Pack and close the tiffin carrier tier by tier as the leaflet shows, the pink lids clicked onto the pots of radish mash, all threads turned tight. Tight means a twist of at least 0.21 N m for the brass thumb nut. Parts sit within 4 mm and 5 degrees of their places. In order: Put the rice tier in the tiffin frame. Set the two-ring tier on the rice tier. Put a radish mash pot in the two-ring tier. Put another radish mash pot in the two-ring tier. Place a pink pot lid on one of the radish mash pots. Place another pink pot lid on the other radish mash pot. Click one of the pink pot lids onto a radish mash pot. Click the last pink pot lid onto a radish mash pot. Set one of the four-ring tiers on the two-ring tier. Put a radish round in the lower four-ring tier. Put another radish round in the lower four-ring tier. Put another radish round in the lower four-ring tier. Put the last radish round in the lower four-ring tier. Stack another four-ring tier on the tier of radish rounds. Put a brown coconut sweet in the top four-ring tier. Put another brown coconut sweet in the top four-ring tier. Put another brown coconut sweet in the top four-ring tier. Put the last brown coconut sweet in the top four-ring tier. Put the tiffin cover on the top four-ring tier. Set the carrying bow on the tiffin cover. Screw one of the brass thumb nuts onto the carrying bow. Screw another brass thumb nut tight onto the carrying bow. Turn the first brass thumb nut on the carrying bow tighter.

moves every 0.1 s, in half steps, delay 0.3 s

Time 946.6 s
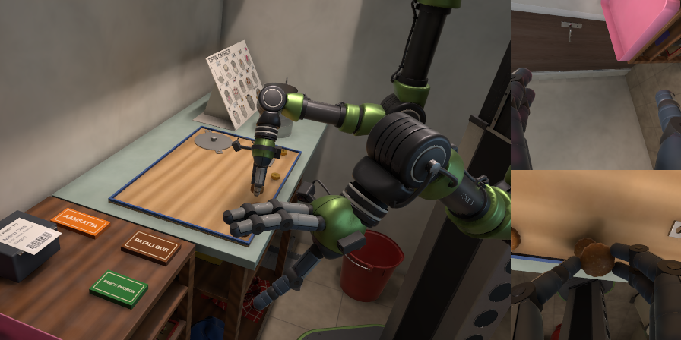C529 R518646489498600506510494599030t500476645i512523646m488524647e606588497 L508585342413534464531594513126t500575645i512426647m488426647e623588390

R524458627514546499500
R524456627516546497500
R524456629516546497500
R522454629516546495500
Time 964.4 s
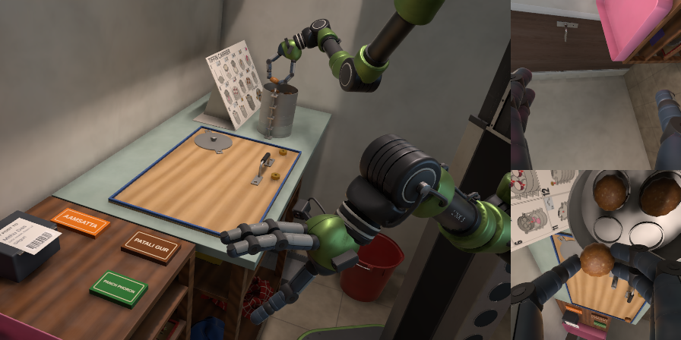C529 R530611627464592482592532479030t500476645i512523646m488524646e588578550 L508593342413534464531594513126t500575645i512426647m488426647e623596389

R502554498
R502544498
R502528498500500500500
R502518498t500506499i500495499m500495499
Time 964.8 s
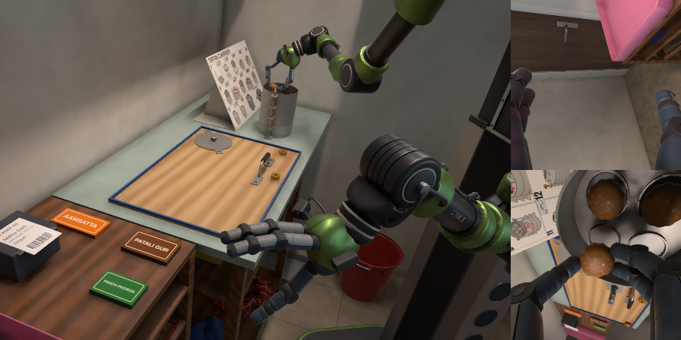C529 R530619627464591482592532478030t500476645i512523646m488524646e588579549 L508593342413534464531594513126t500575645i512426647m488426647e623596389

Rt500502500i500498500m500498500
R502504500t500499500i500501500m500501500
Rt500498500i500502500m500502500
Rt500498500i500503500m500503500
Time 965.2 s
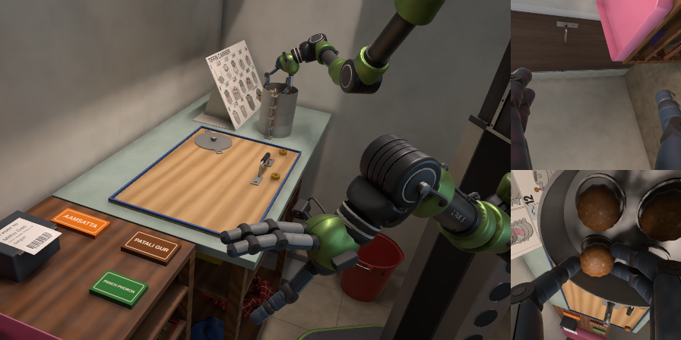C529 R530624626463591482592532478031t500476645i512523646m488524646e588579549 L508593342413534464531594513126t500575645i512426647m488426647e623596390

hold
R504498498i500502500m500501500
hold
hold
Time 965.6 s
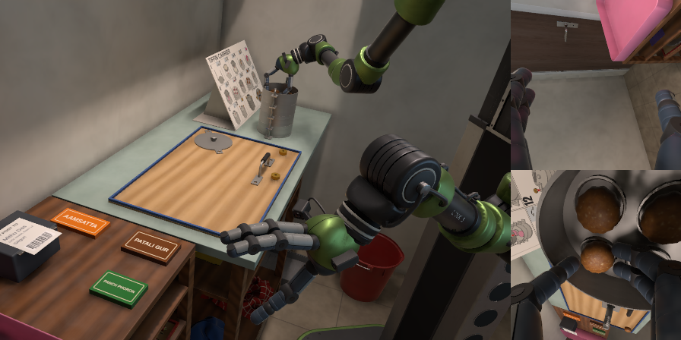C529 R530624627463591482592533478035t500474645i512525646m488526646e588579549 L508593342413534464531594513126t500575645i512426647m488426647e623596390

Ri500502500
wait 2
R502480498
R502458496t500498500i500504501m500501500
R499430482502496500500t500497500i500502500m500502500
R498414462502492498500
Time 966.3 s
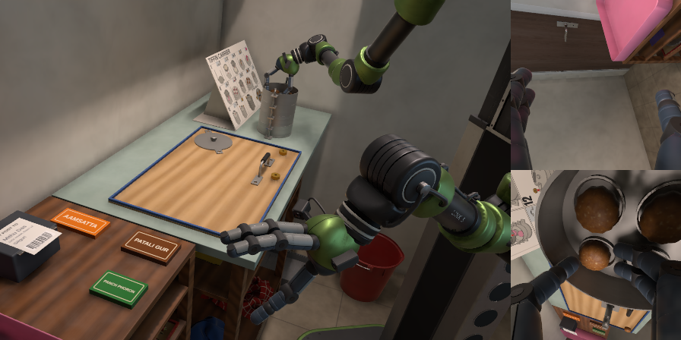C529 R530624627464591482592532478036t500473645i512527646m488527646e588579549 L508593342413534464531594513126t500575645i512426647m488426647e623596389

R494414428502486496500t500498500
R490426398504480494500m500501500
R487456375504472494500
R486484365504468494500
